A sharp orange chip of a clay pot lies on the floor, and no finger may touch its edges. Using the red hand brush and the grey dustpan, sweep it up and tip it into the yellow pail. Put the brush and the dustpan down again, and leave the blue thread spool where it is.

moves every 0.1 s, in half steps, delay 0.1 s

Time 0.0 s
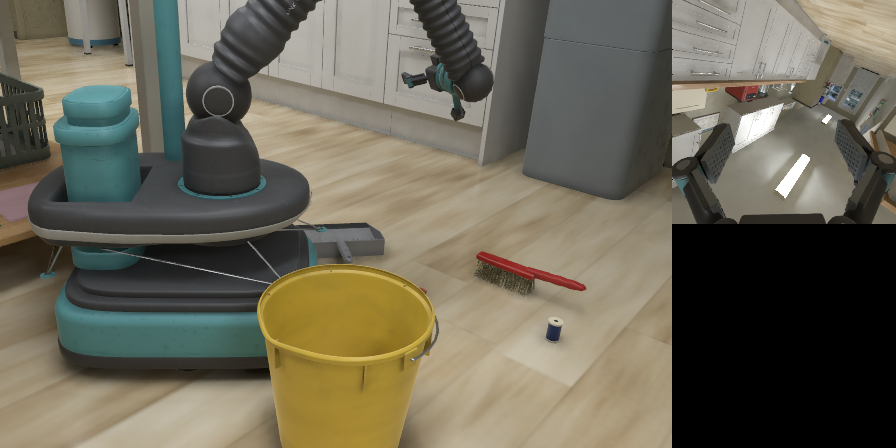C525 R554569624472507596413539471096e510490560

hold
R496508501497502500500
R491522502492508500496
R484540506482514500500
R477556507475518499494
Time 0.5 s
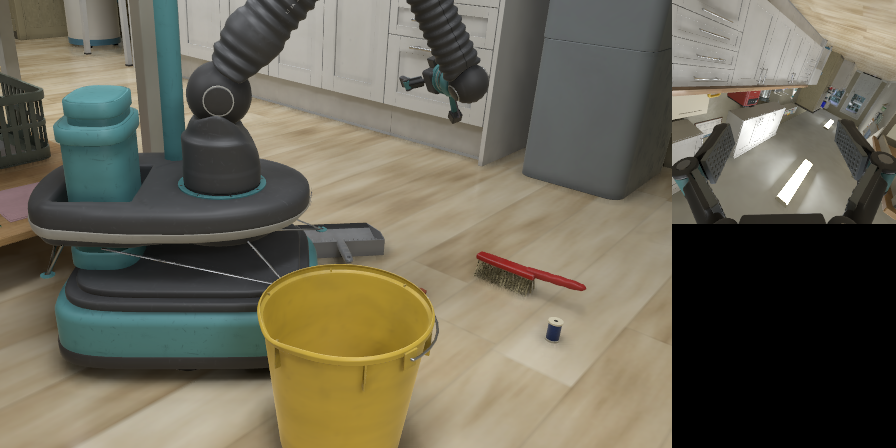C525 R552574624477513596411538473096e509489560

R473566508470520500500
R473568508469520498492
R473568508466520498500
R473568508466518498500
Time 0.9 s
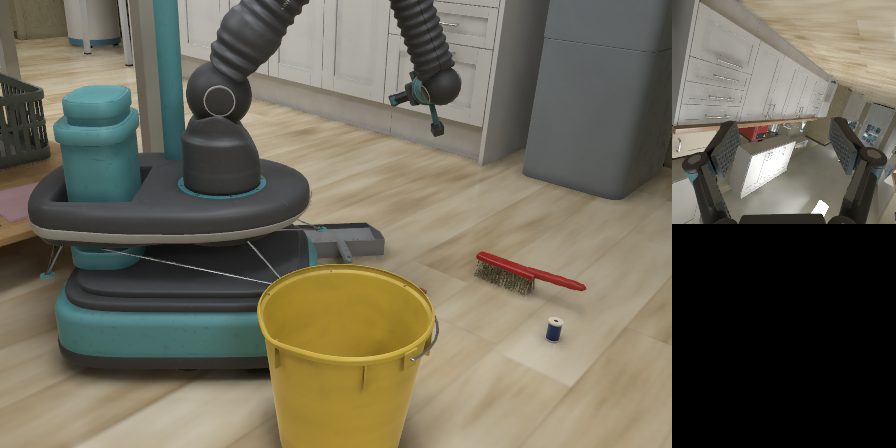C525 R546589626491535593408533479087e503485563

R471568507465516497500
R471568507465516497495
R471566507465514497500
R471568507463512498500
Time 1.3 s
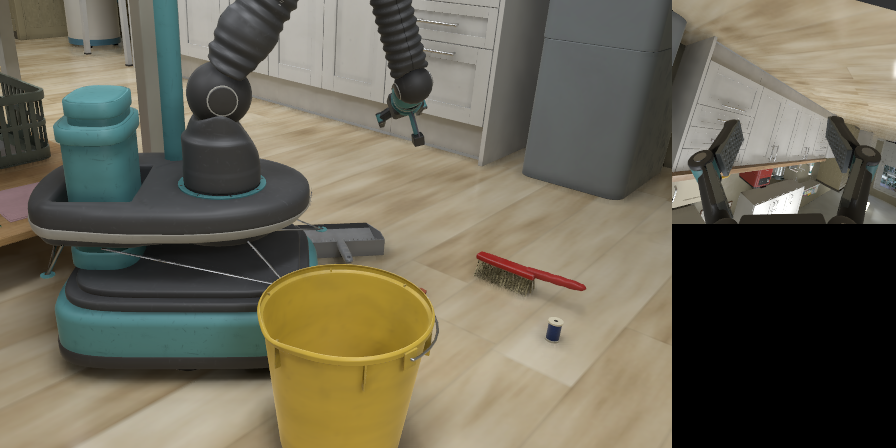C525 R540603628502557582406530482082e499483568

R471568507463512498500
R471566507463512498495
R471566507463508498500
R473564506462508496500
